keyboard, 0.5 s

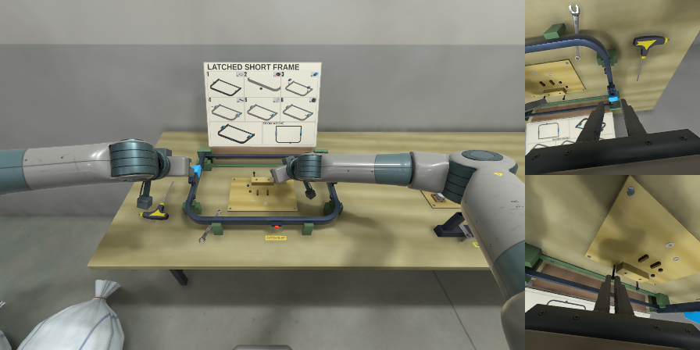R 53 588 594, -30 71 64, -91 0 -43, 8. L -246 471 480, 0 75 66, -100 1 -1, 38. Base. Head 0 45. Camera 638, 0 71 70, 100 0 0

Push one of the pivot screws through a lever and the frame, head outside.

R> d3 r44 s2 k2 e1 j1 x8
